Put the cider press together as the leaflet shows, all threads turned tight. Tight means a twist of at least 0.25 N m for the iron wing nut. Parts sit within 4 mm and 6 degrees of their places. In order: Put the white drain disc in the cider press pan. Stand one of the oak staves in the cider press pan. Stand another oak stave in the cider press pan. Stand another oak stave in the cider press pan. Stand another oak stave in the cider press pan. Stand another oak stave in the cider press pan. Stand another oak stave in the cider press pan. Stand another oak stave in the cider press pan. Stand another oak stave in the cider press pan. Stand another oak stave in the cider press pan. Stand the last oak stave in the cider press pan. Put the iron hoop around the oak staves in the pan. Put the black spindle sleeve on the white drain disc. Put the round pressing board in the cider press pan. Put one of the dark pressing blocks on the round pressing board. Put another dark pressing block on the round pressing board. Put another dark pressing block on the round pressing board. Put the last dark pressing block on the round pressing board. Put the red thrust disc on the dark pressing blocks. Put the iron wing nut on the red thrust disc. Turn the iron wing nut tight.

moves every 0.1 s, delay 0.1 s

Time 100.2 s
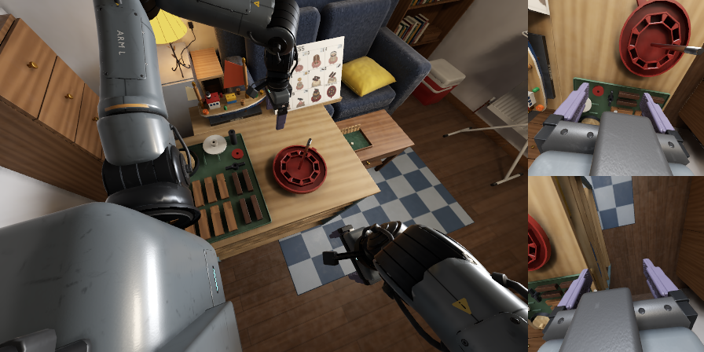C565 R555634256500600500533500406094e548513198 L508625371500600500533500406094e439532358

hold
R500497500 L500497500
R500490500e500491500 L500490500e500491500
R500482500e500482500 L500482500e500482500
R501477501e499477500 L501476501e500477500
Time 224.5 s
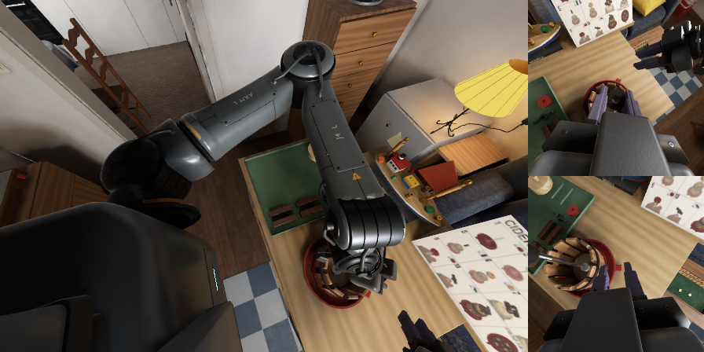C565 R598649219525579556591500459030e558571112 L572627245562574476464500407031e519560333

L500507500
L500503500
L500501500
hold
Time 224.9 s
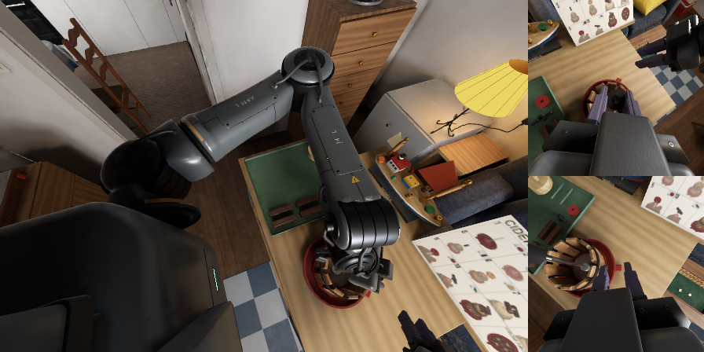C565 R598649219525579556591500459030e558571112 L573629245562574476464500407031e520562334

hold
L500513500
L500529500
L499542500e500530503
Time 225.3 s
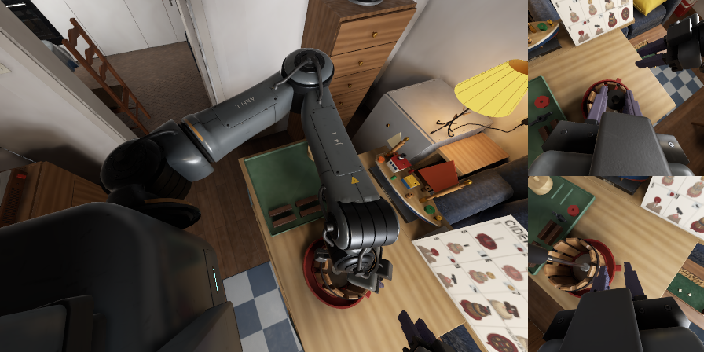C565 R598649219525579556591500459030e558571112 L573634245562575476464500407031e520567334

L500549501e498533504
L500553500e497534503
L500554500e496533501
L499552501e495530500
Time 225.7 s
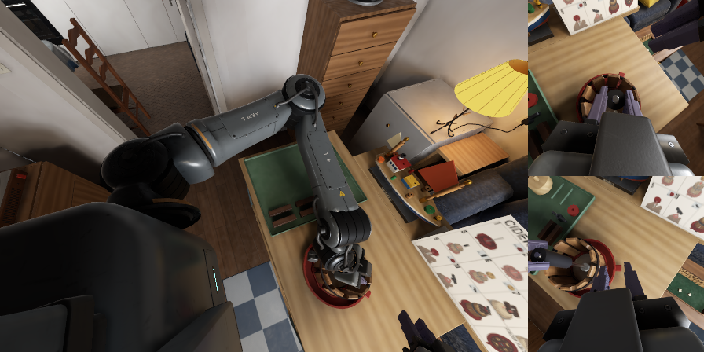C565 R598649219525579556591500459030e558571112 L573655245562575476464500407031e519581334

L499549501e495528498
L500539500e497521497
L500528500500501500518e499513497
L500514500
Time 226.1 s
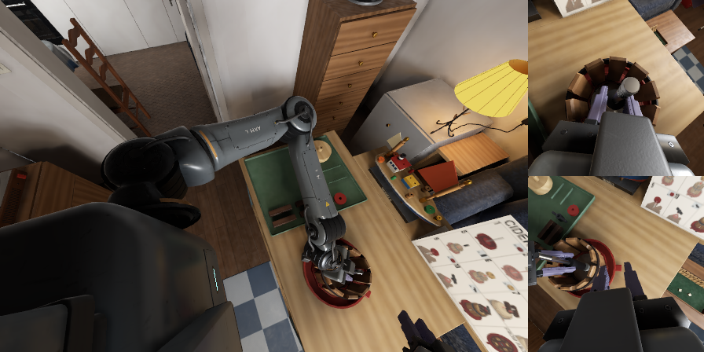C565 R598649219525579556591500459030e558571112 L573675245563574476464500407031e517591333

hold
hold
hold
hold
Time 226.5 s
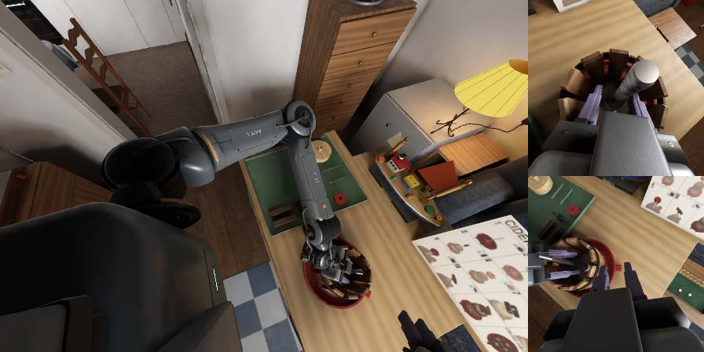C565 R598649219525579556591500459030e558571112 L573677245562574476464500407049e517591333

L499497500
L494487502
L489475505
L485465509e493482515
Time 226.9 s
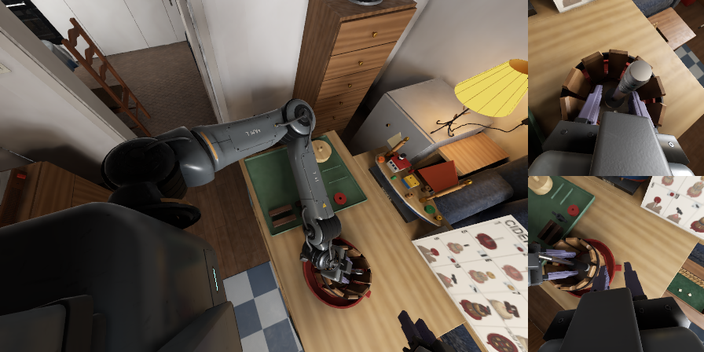C565 R598649219525579556591500459030e558571112 L571673245562574476464500407049e516589335

L484460514500499500497e492476517
L487469524500497500500e486479521
L492484536500495500500e477486527
L497495548500492500500e468492532
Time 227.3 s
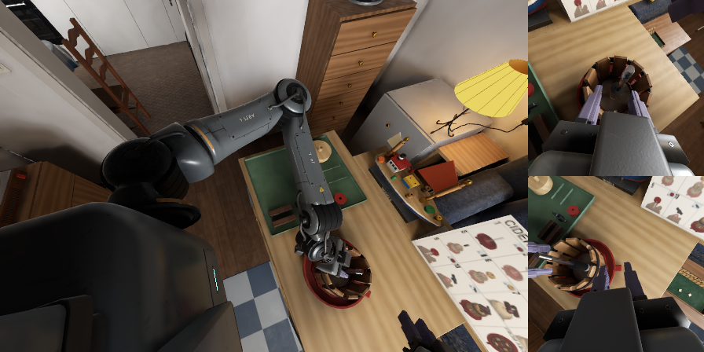C565 R598649219525579556591500459030e558571112 L565659253563574478466500406046e509581345

L500502558500491500500e460493534
L501505561500491500500
L501505562500491500500
L501505561500490500500e456496523
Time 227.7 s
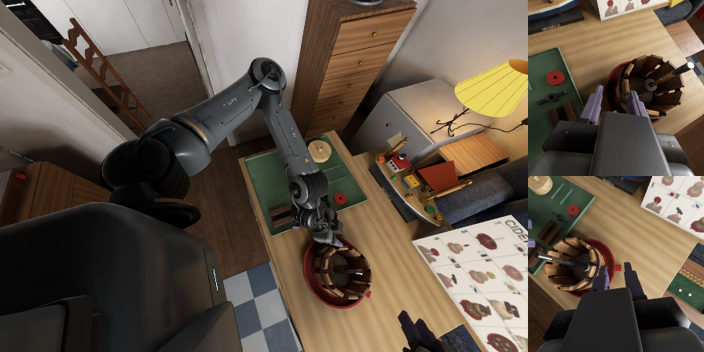C565 R598649219525579556591500459030e558571112 L564659278565574486479500402046e490578358

L501506561500490500500e458495520
L502505562500491500500e459496515
L501505562500491500500e462496512
L502505562500490500500e467496509
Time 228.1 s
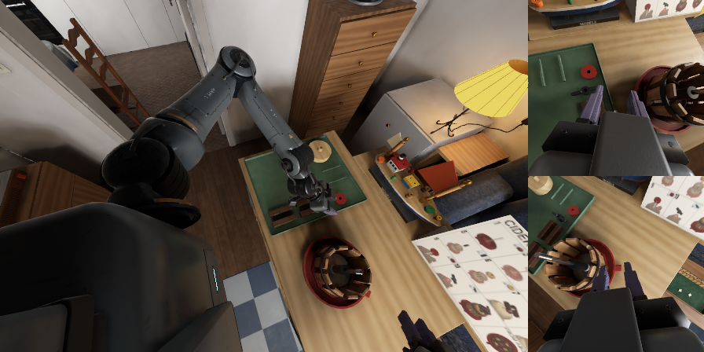C565 R598649219525579556591500459030e558571112 L564662306567574495493500400046e472577365

L501505561500490500500e470497507
L501504561500491500500
L501505561500491500500
L502505561500490500500
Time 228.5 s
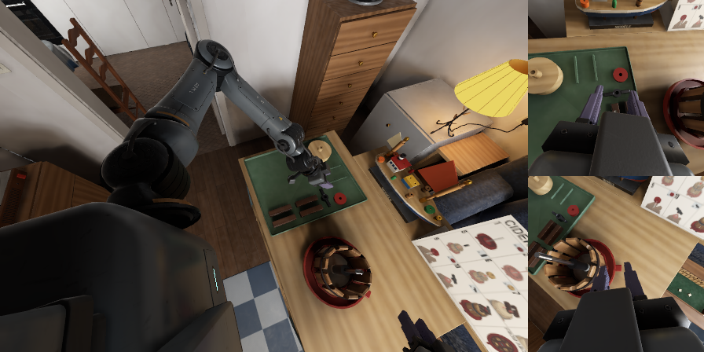C565 R598649219525579556591500459030e558571112 L564664333567574505508500400046e460576367

L501505561501490500500
L501504561501491500500e491497501
L501505561500491500500e496497500
L503505561500490499500e499500500
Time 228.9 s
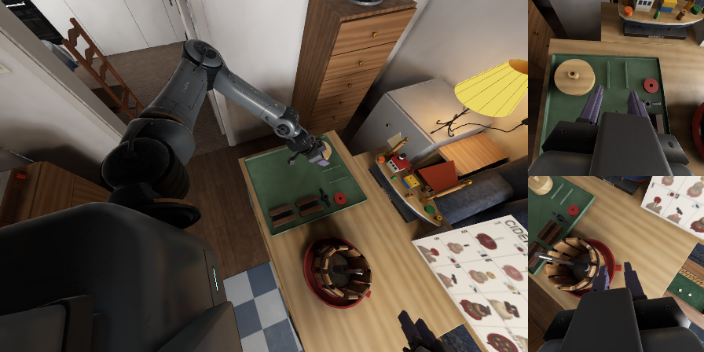C565 R598649219525579556591500459030e558571112 L564666360565574515522500402046e455575368

L502509558500491500500e503501500
L505519547500493500500
L510526534501495500500
L511530519501497500500
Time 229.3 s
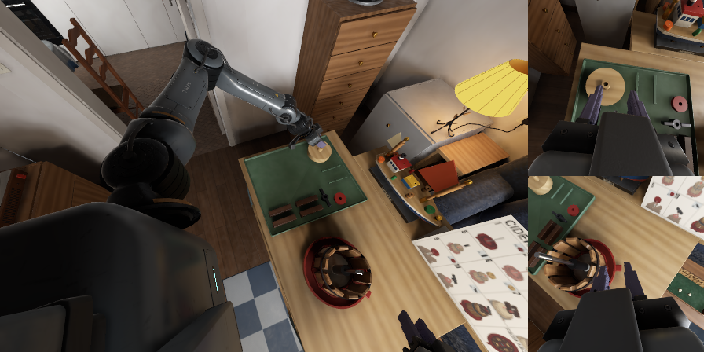C565 R598649219525579556591500459030e558571112 L565670381563574521532500405046e458576367

L510526508
L505516502
L502505500500500500500
hold
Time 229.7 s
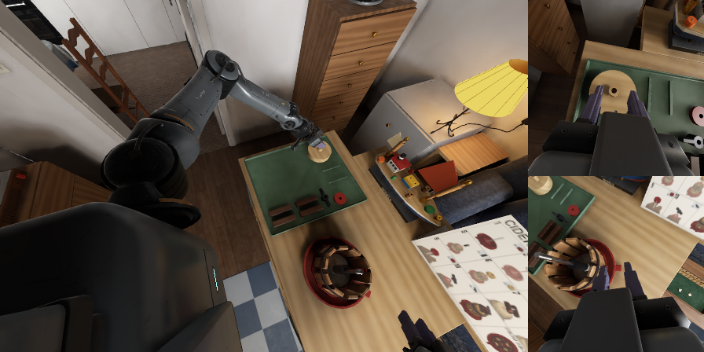C565 R598649219525579556591500459030e558571112 L569681386563574524535500406046e466582366

hold
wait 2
L499500500
L498500500
hold
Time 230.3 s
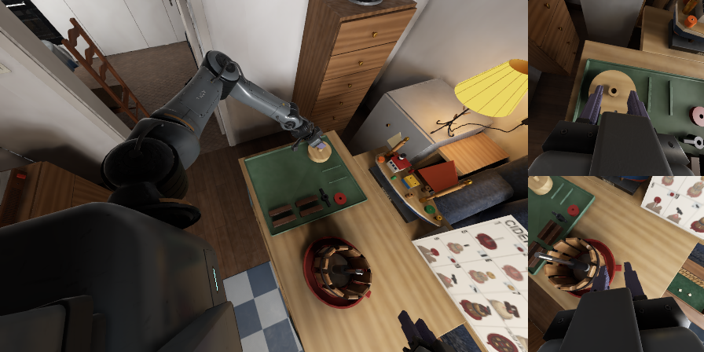C565 R598649219525579556591500459030e558571112 L569681386563574524535500406046e466582366

L500500500
hold
hold
L504509501
L508518503
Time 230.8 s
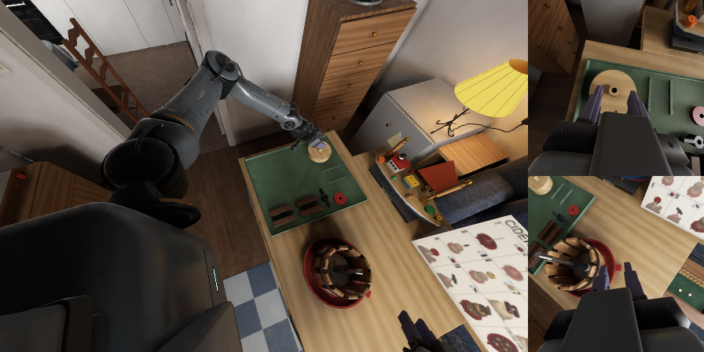C565 R598649219525579556591500459030e558571112 L569683387563574524535500406046e467582366

L510523503
L510524503
L510523503e521513491
L508519502499499500460
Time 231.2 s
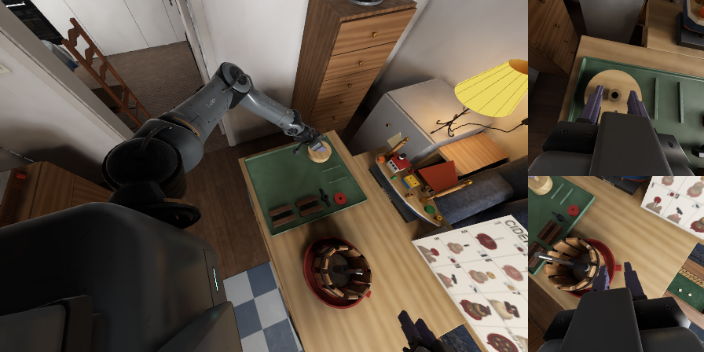C565 R598649219525579556591500459030e558571112 L574693388563574523535500406046e476589362

L505510502500499500460
L501504501500500500460
hold
hold
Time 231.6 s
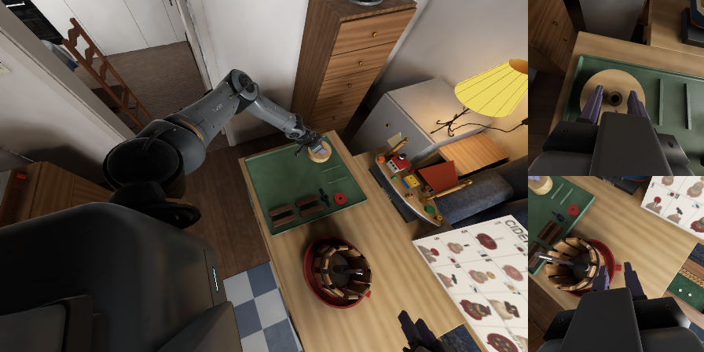C565 R598649219525579556591500459030e558571112 L575696389563574523535500406034e478591361

L500500500500500500466
hold
hold
L500497499
L500486499
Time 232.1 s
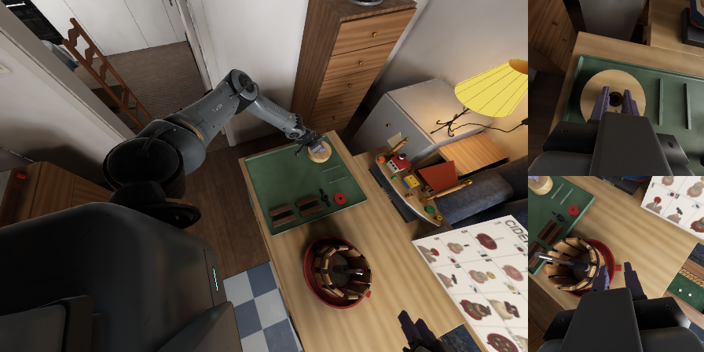C565 R598649219525579556591500459030e558571112 L575696388563574523535500406026e478591361

L501472498
L500459491500501500500
L499453480500503500500
L499457466500506500500e482477508
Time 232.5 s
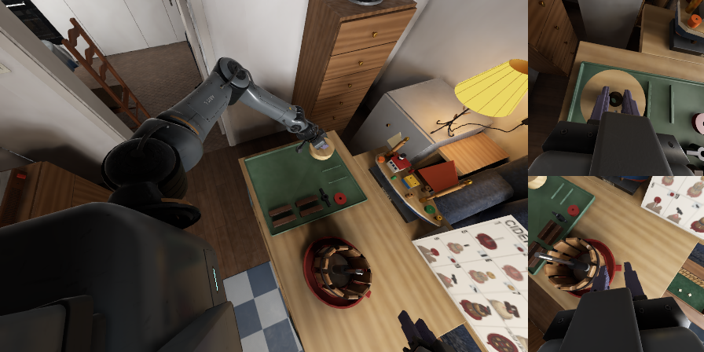C565 R598649219525579556591500459030e558571112 L575680384563574522533500406026e470582365

L499465454500508500500e487482505
L499471446500509500500e490488503
L498474444500509500500e492491502
L498474444500509500500e496491501
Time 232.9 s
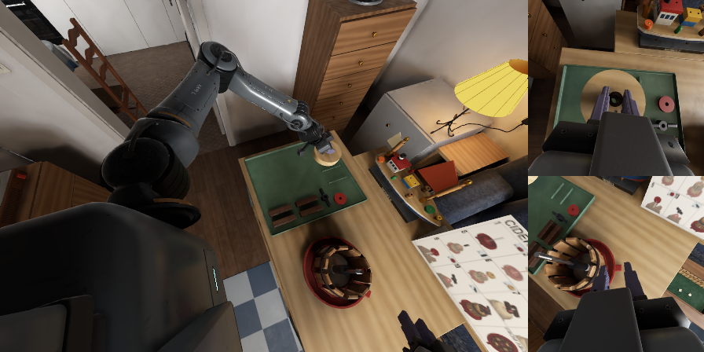C565 R598649219525579556591500459030e558571112 L574666362565575515521500402026e465576367

L498474444500509500500e500491500
L498475444500510499500e502491500
L499475444499510499500
L499474445499509500500
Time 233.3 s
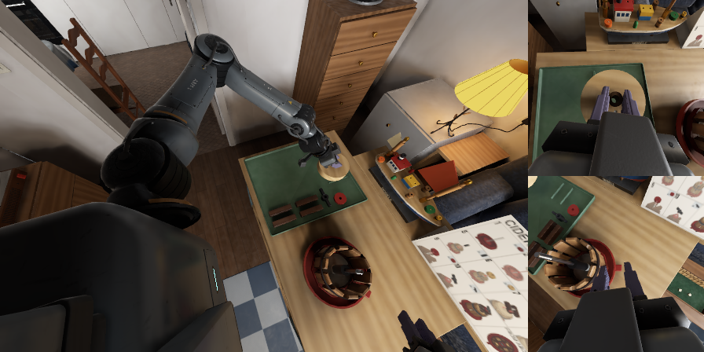C565 R598649219525579556591500459030e558571112 L574655338567574505507500400026e466572367

L498474445500509500500
L498474444500509500500
L498474444500509500500e524487494
L499474445500510500500e527485492
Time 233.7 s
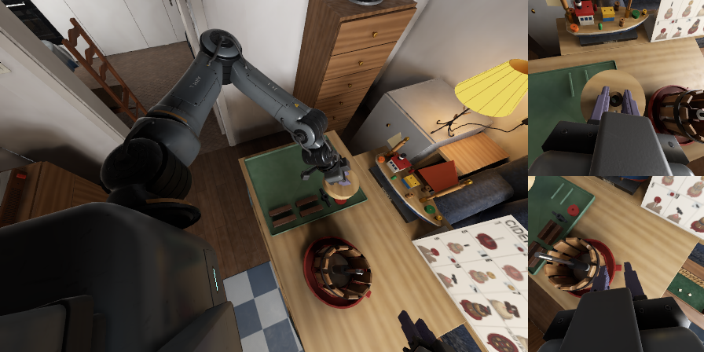C565 R598649219525579556591500459030e558571112 L573644313567574496494500400026e474568365

L499475446500510500500e529486490
L498476445500509500500e533484486
L498476444500508500500e537484482
L498480443500508500500e539485478
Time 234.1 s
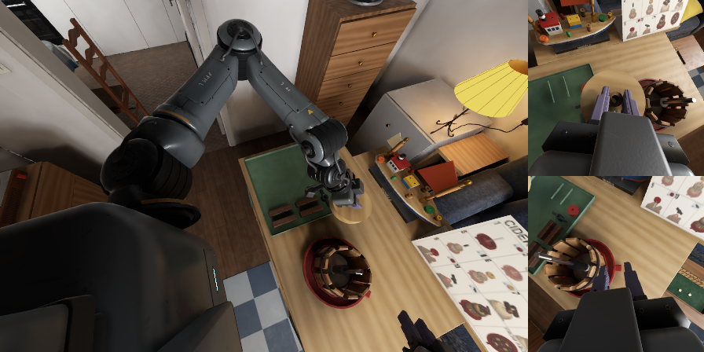C565 R598649219525579556591500459030e558571112 L573633289565575487480501402026e488561359

L498483441499508500500e540484474
L498489440499508500500e542488469
L498494441500507500500e543489463
L498498442500506499500e541492460
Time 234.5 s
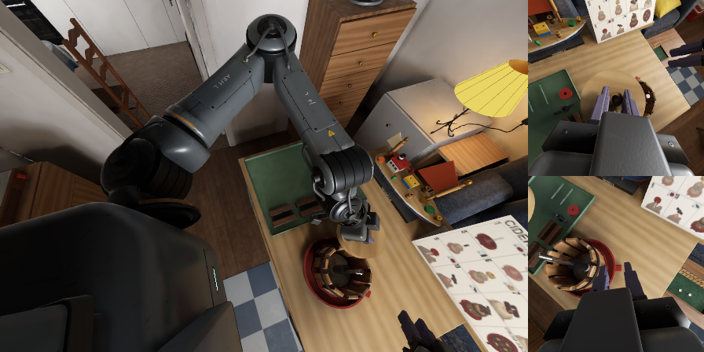C565 R598649219525579556591500459030e558571112 L572629263563575480469500405026e507555346

L498501447500505499500e536497461
L498505462500504500500e525502471
L499508477e515505482
L499507490e506504493
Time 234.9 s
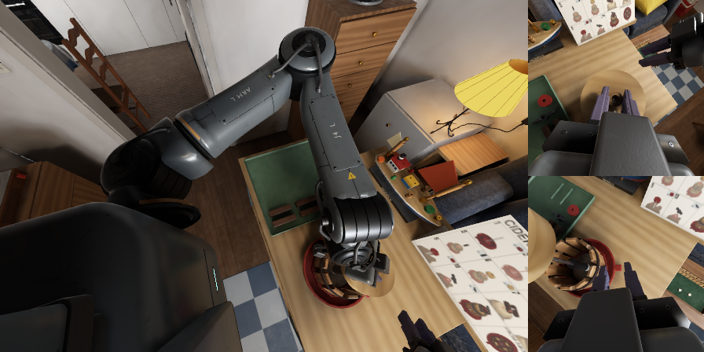C565 R598649219525579556591500459030e558571112 L572631245562574476464500407026e519555333

L500504497
hold
L500500501
hold
hold
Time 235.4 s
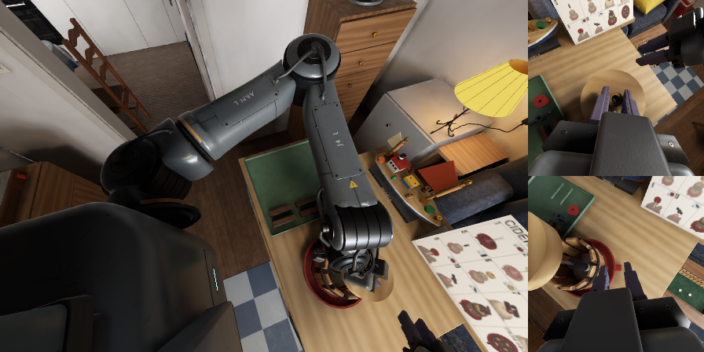C565 R598649219525579556591500459030e558571112 L572632245563574476464500407026e520556332

L501504500
L502507500
L502508500
L501507500
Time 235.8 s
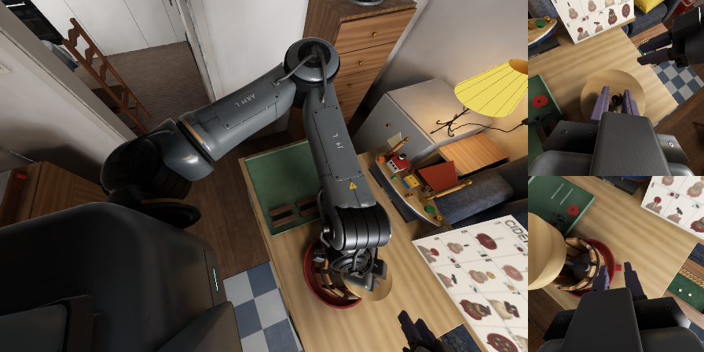C565 R598649219525579556591500459030e558571112 L572635245562574476464500407026e520558332

L500505500
hold
hold
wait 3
L501499500
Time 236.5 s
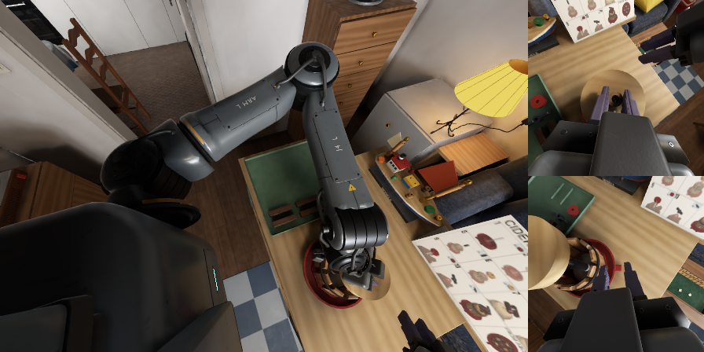C565 R598649219525579556591500459030e558571112 L572636245562574476464500407026e520559332

hold
hold
hold
L500509500
L500521500
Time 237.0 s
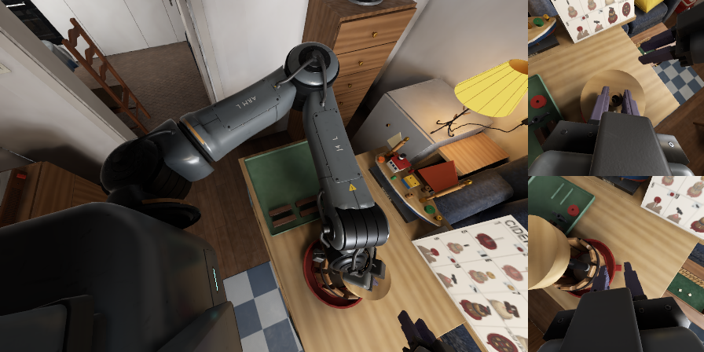C565 R598649219525579556591500459030e558571112 L573636245563574476464500407026e520561332

L500532500e502520500
L500539500e502525500
L500540500e500528500
L500537500e501523500
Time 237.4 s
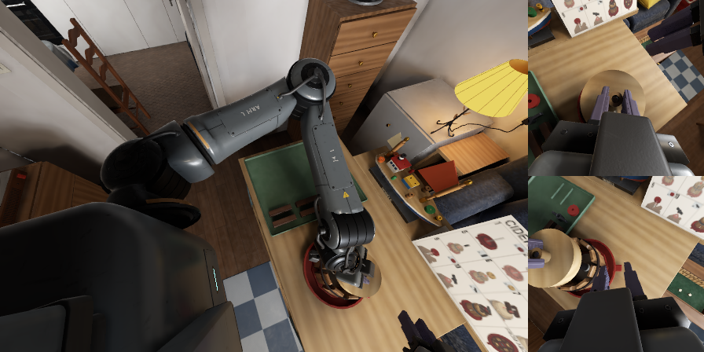C565 R598649219525579556591500459030e558571112 L573651245563574476464500407026e521571332

L500528500
L500519500500500500515
L500509500
hold
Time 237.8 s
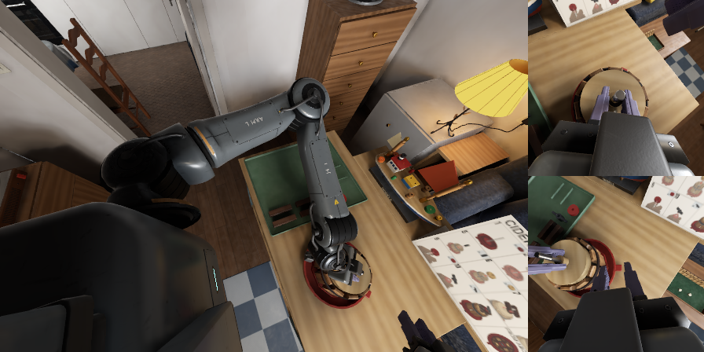C565 R598649219525579556591500459030e558571112 L573663245563574476464500407026e521577332

hold
hold
hold
L499498500
L493489503
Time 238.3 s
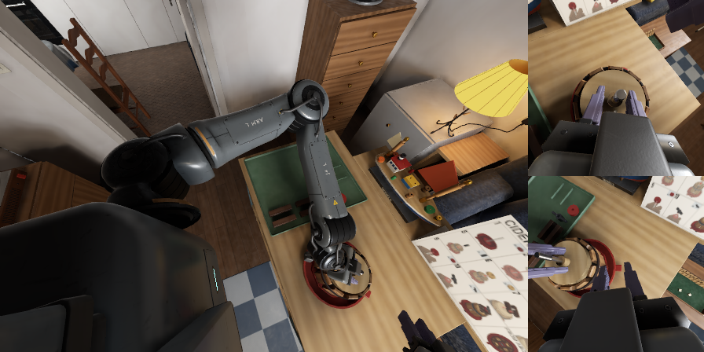C565 R598649219525579556591500459030e558571112 L573663245563574476464500407041e521577332

L486479506500501500500
L482473511501505502500e490477517
L482473514501510503500e483472523
L485480519503517505500e474477529
